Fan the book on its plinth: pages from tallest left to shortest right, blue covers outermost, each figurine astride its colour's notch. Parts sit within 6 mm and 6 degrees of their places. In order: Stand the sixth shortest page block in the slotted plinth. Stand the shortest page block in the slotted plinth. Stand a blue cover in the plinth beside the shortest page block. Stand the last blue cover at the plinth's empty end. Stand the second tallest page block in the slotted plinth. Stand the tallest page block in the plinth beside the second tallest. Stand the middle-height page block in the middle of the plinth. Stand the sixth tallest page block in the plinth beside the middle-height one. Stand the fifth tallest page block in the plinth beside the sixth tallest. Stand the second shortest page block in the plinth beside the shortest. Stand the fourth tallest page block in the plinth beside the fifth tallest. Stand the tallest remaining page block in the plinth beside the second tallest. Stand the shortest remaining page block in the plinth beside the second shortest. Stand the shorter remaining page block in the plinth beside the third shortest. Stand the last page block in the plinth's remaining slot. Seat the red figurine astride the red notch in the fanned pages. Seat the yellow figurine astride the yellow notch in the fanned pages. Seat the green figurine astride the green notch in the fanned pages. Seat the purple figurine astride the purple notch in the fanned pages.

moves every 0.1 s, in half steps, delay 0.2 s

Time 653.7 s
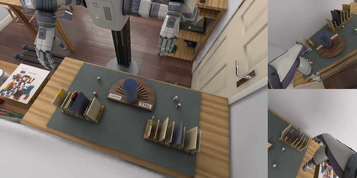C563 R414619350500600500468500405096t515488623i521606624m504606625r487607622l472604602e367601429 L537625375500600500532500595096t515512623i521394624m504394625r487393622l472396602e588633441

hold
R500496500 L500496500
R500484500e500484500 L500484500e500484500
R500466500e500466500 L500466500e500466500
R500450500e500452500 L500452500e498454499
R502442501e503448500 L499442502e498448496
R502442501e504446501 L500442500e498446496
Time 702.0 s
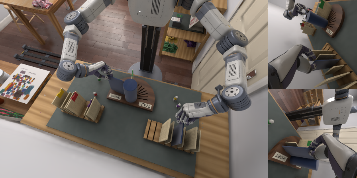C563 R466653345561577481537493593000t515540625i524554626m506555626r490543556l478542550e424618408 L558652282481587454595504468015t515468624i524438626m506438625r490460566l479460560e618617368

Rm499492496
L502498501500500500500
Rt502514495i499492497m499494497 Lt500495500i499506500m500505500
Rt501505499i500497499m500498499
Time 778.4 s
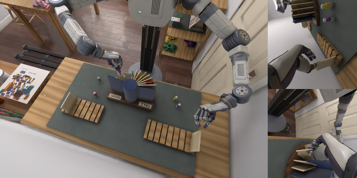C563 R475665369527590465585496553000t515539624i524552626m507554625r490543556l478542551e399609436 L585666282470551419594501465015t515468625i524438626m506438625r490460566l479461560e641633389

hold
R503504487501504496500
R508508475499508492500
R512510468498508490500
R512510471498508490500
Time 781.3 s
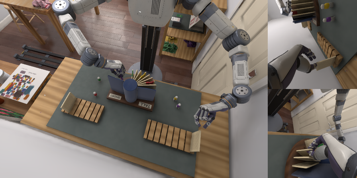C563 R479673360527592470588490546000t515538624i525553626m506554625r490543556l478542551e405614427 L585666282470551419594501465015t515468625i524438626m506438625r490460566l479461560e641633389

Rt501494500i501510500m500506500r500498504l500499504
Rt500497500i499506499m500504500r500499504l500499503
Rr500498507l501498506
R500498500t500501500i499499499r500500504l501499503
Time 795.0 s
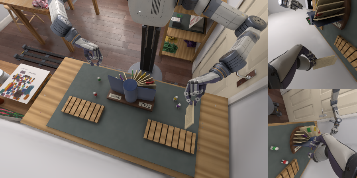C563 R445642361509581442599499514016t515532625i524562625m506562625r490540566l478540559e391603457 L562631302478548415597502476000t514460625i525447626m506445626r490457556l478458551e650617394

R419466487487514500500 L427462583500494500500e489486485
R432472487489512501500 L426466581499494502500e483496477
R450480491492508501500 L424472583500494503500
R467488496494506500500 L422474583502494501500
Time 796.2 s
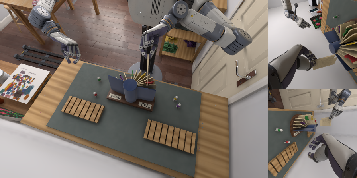C563 R422633357500573432600500501016t515532625i524562625m506562625r490540566l478540559e390603467 L515616352488546412599503488000t515460625i525447626m506445625r490457556l478458551e622616370

R499500502 L423520584499494502500
L428532585499494502500
L439550582498494499500
L451568576498492499500e383526511
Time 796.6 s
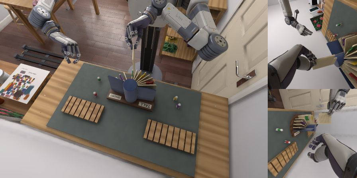C563 R421633357500573432600500501016t515532625i524562625m506562625r490540566l478540559e390603467 L499619368493545411600503493000t515460625i525447626m506445625r490457556l478458551e592616361

L468586562498492499500e414538518
L485600545500492500500e445548522
L495610522500492500500e480558517
L500612503500492500500e501556514
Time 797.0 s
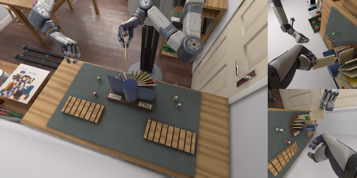C563 R421633357500573432600500501016t515532625i524562625m506562625r490540566l478540559e390602467 L490633383498544410600502498000t515460625i525447626m506445625r490457556l478458551e568621362

L500602487500492500500
L501588480500492500500
L500564482
L500544487500498500500
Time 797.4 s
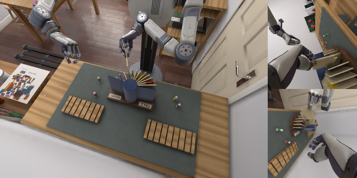C563 R422633357500573432600500501016t515532625i524562625m506562625r490540566l478540559e390602467 L490654383503544410600502504000t515460625i525447626m506445625r490457556l478458551e567632365

L500522494500498500500
hold
hold
hold
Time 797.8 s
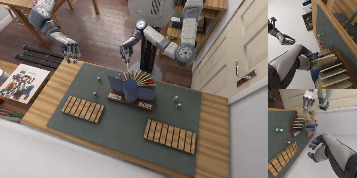C563 R422633357500573432600500501016t515532625i524562625m506562625r490540566l478540559e390602467 L490662381505544410600502507000t515460625i525447626m506445625r490457556l478458551e569637366

hold
L503502484499500502500i496512495
L503506469497500503500e525488492
L506508455496500505500e535484490
L506508453496500505500
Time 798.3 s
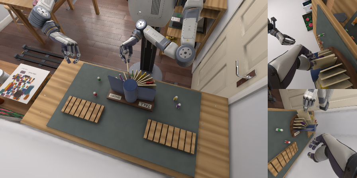C563 R422633357500573432600500501016t515532625i524562625m506562625r490540566l478540559e390602467 L490662380505544410600502507000t515460625i524446626m506445625r490457556l478458551e570637366

L505508457496500505500
L503506466496500505500
L501506477
L502508486
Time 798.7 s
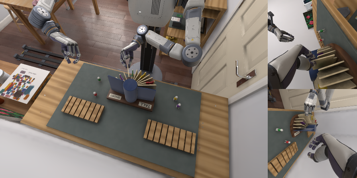C563 R422633357500573432600500501016t515532625i524562625m506562625r490540566l478540559e390602467 L491664371504542409600506507000t514461625i523447626m506445625r490457556l478458551e577635365

L501514493
L500520500
L499516507
L501506508504500501500
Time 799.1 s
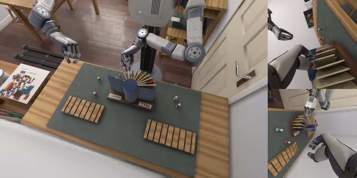C563 R422633357500573432600500501016t515532625i524562625m506562625r490540566l478540559e390602467 L491666367503541409600507507000t514461625i523447626m506445625r490457556l478458551e580635365

L501498493514500502500
L502494479524498502500e528480492
L502492479519498503500
L501496490509500502500
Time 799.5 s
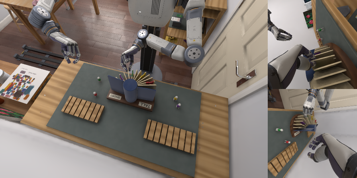C563 R421633357500573432600500501016t515532625i524562625m506562625r490540566l478540559e390602467 L491668368503545411600507507000t514461625i523447626m506445625r490457556l478458551e581636365

hold
hold
hold
hold
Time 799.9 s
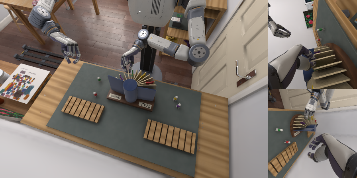C563 R422633357500573432600500501016t515532625i524562625m506562625r490540566l478540559e390602467 L491667365503552415599508508000t514461625i523447626m506445625r490457556l478458551e584634364

L502506501497500500500i498511496m500508496
L502512501496500499500
L502516501496500499500
L500512500t503485495i499509497m500506497
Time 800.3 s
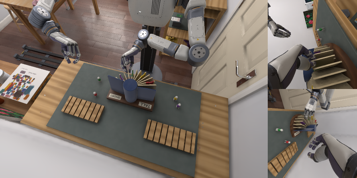C563 R422633357500573432600500501016t515532625i524562625m506562625r490540566l478540559e390602467 L492668366503551414599508508000t514460625i523446626m506445625r490457556l478458551e584634364

L500508500t501495498i499503499m500502499
Lt500501500i499499500m500499500
L500500500t500503500i500496500m499497500
Lt500504500i500493501m499495500
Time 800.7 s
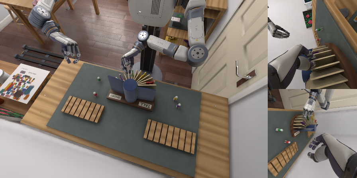C563 R422633357500573432600500501016t515532625i524562625m506562625r490540566l478540559e390602467 L492670366503550414599507508000t515461625i524446626m506445625r490457556l478458551e583635365

Lt500506500i500490500m500493500r500502504l500502504
Lt500504500i500495499m501497500l500501503
Li500499499r500502507l501502506
Li500502499r500500504l500500503
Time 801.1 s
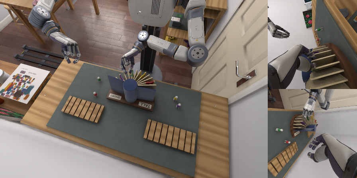C563 R422633357500573432600500501016t515532625i524562625m506562625r490540566l478540559e390602467 L492670366503550414599507508013t514467625i523438627m506439625r490458558l478459553e583635365

Lr500500504l500500503
R501502498t500495500i500505500m500505500 Lr500500502l500500502
R505514491507502498500 L501496508r500500502
R511530483515506497500 L500490518r500500502
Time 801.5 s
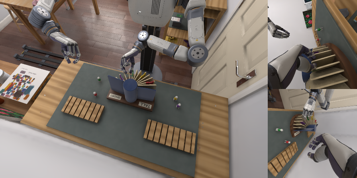C563 R422633357500573432600500501016t515531625i524562625m506562625r490540566l478540559e390602467 L492670366503550414599507508013t515468625i523439626m507439625r490459563l478460557e583635365

R518548473524510497500 L498482533l501500501
R523560467528512495500 L500476537502498501500t500505500i500495500m500495500r500501501
R524566465531514495500 L515466531510494503500t500506500i500494500m500494500
R524568465532514496500 L537460515522490505500l500501501e522488495
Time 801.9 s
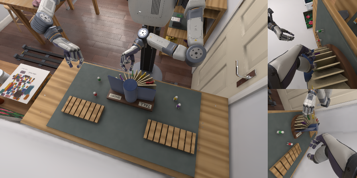C563 R424640353499580441600498496025t515527625i524567625m506567625r490540566l478540559e391602462 L491667370503550414599508508013t515468625i523439625m507439625r490459566l479460559e582636365

R524566465532514496500 L560456488530488507500e563476493
R527566465532514496500 L579454462535486509500e603468496
R527568465534514494500 L590456443536484510500e630464505
R525568464531512495500 L593460437536484510500e640458517
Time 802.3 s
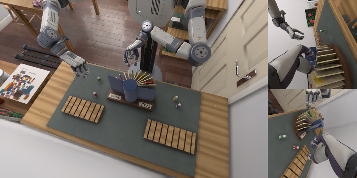C563 R429654347497592461599497486025t515527625i524567625m506567625r490540566l478540559e394603448 L500660372506563423598510516025t514473625i523433626m507433625r490460566l479461560e585634364

R521568466531512495500 L596466437533486510500e643456532
R520568470531514495500 L600474441532486509500e643458548
R518560473529512496500 L605488445532486509500e638460562
R514552478523510498500 L605502445532486509500
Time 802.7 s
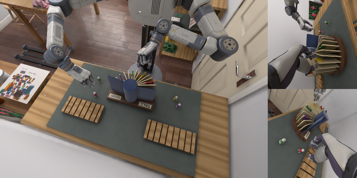C563 R434668341498598483597497476025t515527625i524567625m506567625r490540566l478540559e401606433 L519653360508580441595511529025t515473625i523433626m507433625r490460566l479461560e613626368

R510540485517508499500 L602520442532486509500
R505528491511506499500 L594536438532486509500
L588550436530488507500
L584556435530488507500
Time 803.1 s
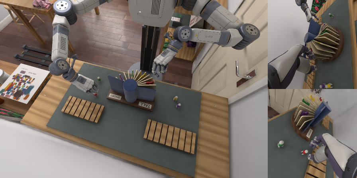C563 R437678338500600498595500470025t515527625i524567625m506567625r490540566l478540559e409611422 L540655350508592461591509540025t515473625i523433626m507433625r490460566l479461560e638619382

R500500500500500500500 L581562435530486507500
R500500500 L574566437529486509500
L565566445528488508500
L552560455523490507500
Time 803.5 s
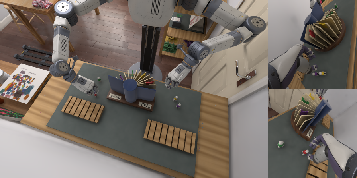C563 R437679338500600500595500469025t515527625i524567625m506567625r490540566l478540559e410612420 L556666338505598482587505550025t515473625i523433626m507433625r490460566l479461560e649618393

L534546469519492506500
L521534481513494503500
L509516492
hold
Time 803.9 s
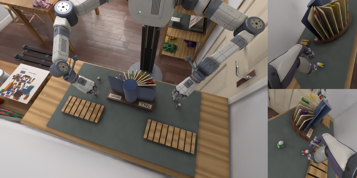C563 R437679337500600500595500469025t515527625i524567625m506567625r490540566l478540559e410612420 L566678330501600498583500556025t515473625i523433626m507433625r490460566l479461560e650619394

L500500500500500500500
hold
hold
hold
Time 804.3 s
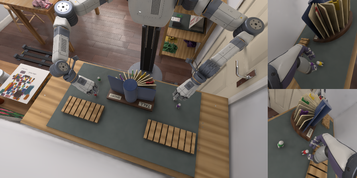C563 R437679338500600500595500469025t515527625i524567625m506567625r490540566l478540559e410612420 L567679329500600500582500557025t515473625i523433626m507433625r490460566l479461560e650620394

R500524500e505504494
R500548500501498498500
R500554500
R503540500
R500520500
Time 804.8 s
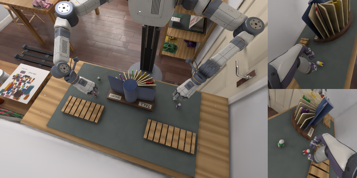C563 R436683338500600500595500469025t515527625i524567625m506567625r490540566l478540559e411614419 L567679329500600500582500557025t515473625i523433626m507433625r490460566l479461560e650620394

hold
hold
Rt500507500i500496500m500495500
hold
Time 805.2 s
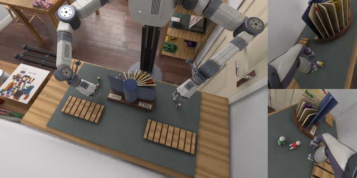C563 R437689338500600500595500470025t515527625i524567625m506567625r490540566l478540559e412617419 L567679329500600500582500557025t515473625i523433626m507433625r490460566l479461560e650620394

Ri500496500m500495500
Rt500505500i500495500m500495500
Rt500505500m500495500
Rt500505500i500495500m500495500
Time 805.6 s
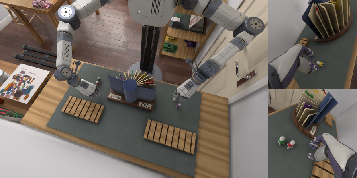C563 R437689338500600500595500470015t515533625i524564625m506562625r490540566l478540559e412617419 L567679329500600500582500557025t515473625i523433626m507433625r490460566l479461560e650620394

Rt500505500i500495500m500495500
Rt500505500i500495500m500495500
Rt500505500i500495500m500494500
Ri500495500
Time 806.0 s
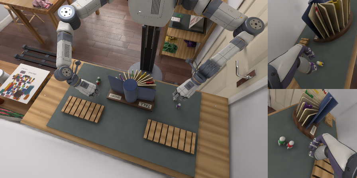C563 R437689338500600500595500470004t515538625i524558625m506556626r490540566l478540559e412617419 L567679329500600500582500557025t515473625i523433626m507433625r490460566l479461560e650620394

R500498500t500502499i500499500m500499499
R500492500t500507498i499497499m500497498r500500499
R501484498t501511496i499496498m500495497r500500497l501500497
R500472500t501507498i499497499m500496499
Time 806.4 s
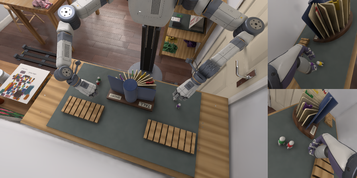C563 R437689338500600500595500470000t515542625i524553626m506552626r490540566l478540559e412617419 L567679329500600500582500557025t515473625i523433626m507433625r490460566l479461560e650620394

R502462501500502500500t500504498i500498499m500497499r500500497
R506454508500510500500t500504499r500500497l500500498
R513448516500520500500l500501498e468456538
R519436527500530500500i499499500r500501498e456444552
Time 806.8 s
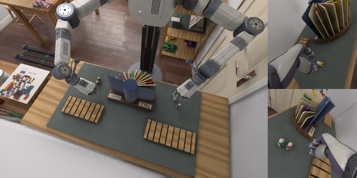C563 R437683338500600500595500469000t515544624i524553625m507552626r490540563l479540556e411614420 L567679329500600500582500557025t515473625i523433626m507433625r490460566l479461560e650620394

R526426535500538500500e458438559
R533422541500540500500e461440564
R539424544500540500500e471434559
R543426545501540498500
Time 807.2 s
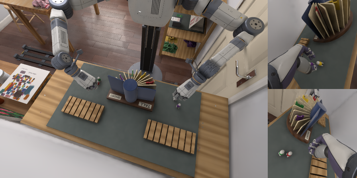C563 R440671342500600500588500452000t515543625i524553625m507552625r490541560l478541554e403604429 L567679329500600500582500557025t515473625i523433626m507433625r490460566l479461560e650620394

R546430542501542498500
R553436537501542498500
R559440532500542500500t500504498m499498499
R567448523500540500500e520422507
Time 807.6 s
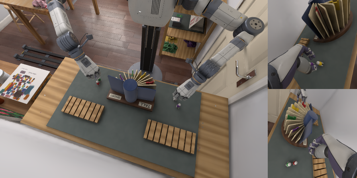C563 R448656351500600500571500429000t515543625i523553626m507552625r490541560l478541554e399591440 L567679329500600500582500557025t515473625i523433626m507433625r490460566l479461560e650620394

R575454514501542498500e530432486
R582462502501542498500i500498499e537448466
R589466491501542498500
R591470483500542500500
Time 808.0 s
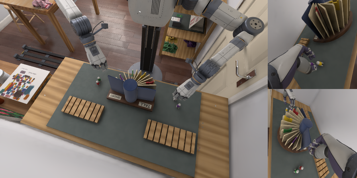C563 R461645356500600499548500412000t515543624i523553625m506551625r490541560l478541554e402577442 L567679329500600500582500557025t515473625i523433626m507433625r490460566l479461560e650620394

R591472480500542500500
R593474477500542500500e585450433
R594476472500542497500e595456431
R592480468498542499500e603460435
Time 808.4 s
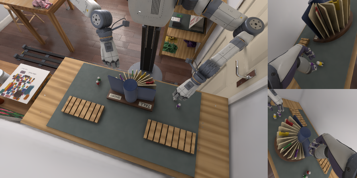C563 R479639354499600500521500402000t515543624i524553625m506551625r490541560l478541554e414567430 L567679329500600500582500557025t515473625i523433626m507433625r490460566l479461560e650620394

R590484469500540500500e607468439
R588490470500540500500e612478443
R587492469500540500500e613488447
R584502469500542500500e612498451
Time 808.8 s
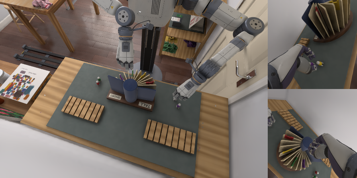C563 R498635348500600500493500400000t515543624i524553625m506551625r490541560l478541554e434559417 L567679329500600500582500557025t515473625i523433626m507433625r490460566l479461560e650620394

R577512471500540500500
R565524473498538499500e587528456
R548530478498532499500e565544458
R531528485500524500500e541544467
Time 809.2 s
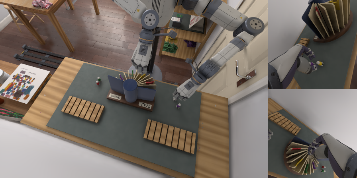C563 R515635342500600500465500406000t515543624i524553625m506551625r490541560l478541554e456558407 L567679329500600500582500557025t515473625i523433626m507433625r490460566l479461560e650620394

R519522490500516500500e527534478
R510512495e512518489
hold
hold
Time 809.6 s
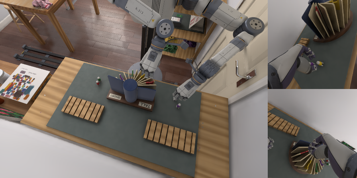C563 R522640339500600500449500414000t515543624i524553625m506551625r490541560l478541554e467566401 L567679329500600500582500557025t515473625i523433626m507433625r490460566l479461560e650620394

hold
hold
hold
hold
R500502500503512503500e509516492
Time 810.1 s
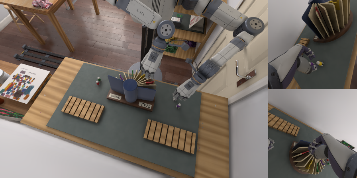C563 R523641338500600500448500415000t515543624i524553625m506551625r490541560l478541554e467567400 L567679329500600500582500557025t515473625i523433626m507433625r490460566l479461560e650620394

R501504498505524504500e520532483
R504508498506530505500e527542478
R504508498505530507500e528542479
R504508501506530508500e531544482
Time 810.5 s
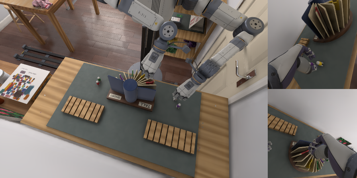C563 R523641338498600502439500420000t515543624i524553625m506551625r490541560l478541554e469570399 L567679329500600500582500557025t515473625i523433626m507433625r490460566l479461560e650620394

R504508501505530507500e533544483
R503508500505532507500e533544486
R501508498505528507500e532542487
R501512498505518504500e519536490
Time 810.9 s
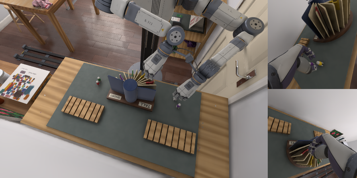C563 R523643339495600506424500435000t515543624i524553625m506551625r490541560l478541554e474579395 L567679329500600500582500557025t515473625i523433626m507433625r490460566l479461560e650620394

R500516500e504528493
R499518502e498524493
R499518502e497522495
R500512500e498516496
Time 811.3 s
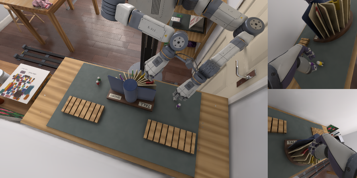C563 R524645339493599510417500444000t515543624i524553625m506551625r490541560l478541554e478586393 L567679329500600500582500557025t515473625i523433626m507433625r490460566l479461560e650620394

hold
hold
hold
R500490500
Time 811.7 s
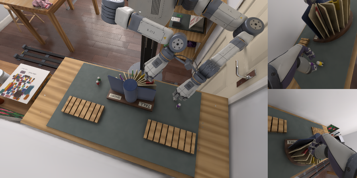C563 R524647339493599509417500444000t515543624i524553625m506551625r490541560l478541554e478589392 L567679329500600500582500557025t515473625i523433626m507433625r490460566l479461560e650620394

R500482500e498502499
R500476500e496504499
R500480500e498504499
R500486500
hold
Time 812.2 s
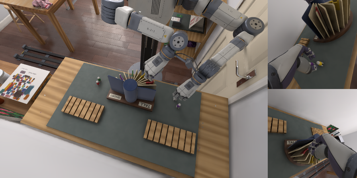C563 R524644339493599509417500444000t515543624i524553625m506551625r490541560l478541554e477589392 L567679329500600500582500557025t515473625i523433626m507433625r490460566l479461560e650620394

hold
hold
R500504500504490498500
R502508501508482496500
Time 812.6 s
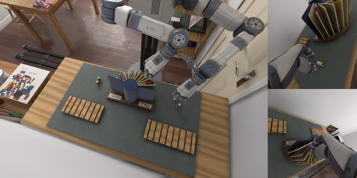C563 R524642339493599509417500444000t515543624i524553625m506551625r490541560l478541554e477589392 L567679329500600500582500557025t515473625i523433626m507433625r490460566l479461560e650620394

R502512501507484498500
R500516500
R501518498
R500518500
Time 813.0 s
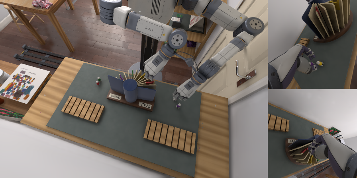C563 R524644339493599513423503437000t515543624i524553625m506551625r490541560l478541554e475590392 L567679329500600500582500557025t515473625i523433626m507433625r490460566l479461560e650620394

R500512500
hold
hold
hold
